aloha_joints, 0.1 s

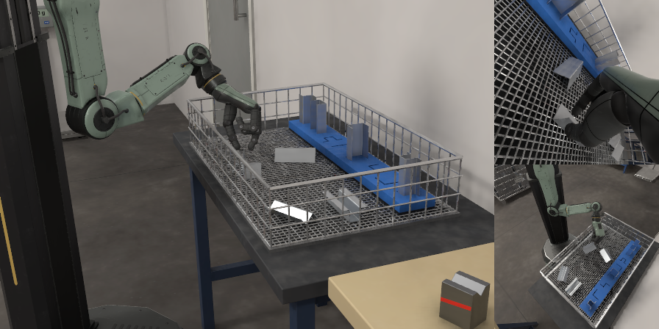R joints -56 -5 115 -41 -94 30, 401 224 73, 6 -39 -92, 99 15 0, 7, tips 20 37 148, 21 75 150, 8 53 90, -13 48 79. Torso joints 649. Base. Camera 709 -1371 644, -17 92 -36, 98 17 -4
[-0.973, -0.094, 2.001, -0.715, -1.642, 0.532, 0.06, 0.020, 0.037, 0.148, 0.021, 0.075, 0.150, 0.008, 0.053, 0.090, -0.013, 0.048, 0.079, 0.649, 0.000, 0.000, 0.000]

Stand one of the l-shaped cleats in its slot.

[-0.963, -0.115, 1.967, -0.708, -1.589, 0.567, 0.06, 0.020, 0.037, 0.149, 0.021, 0.076, 0.150, 0.008, 0.052, 0.089, -0.013, 0.048, 0.079, 0.649, 0.000, 0.000, 0.000]
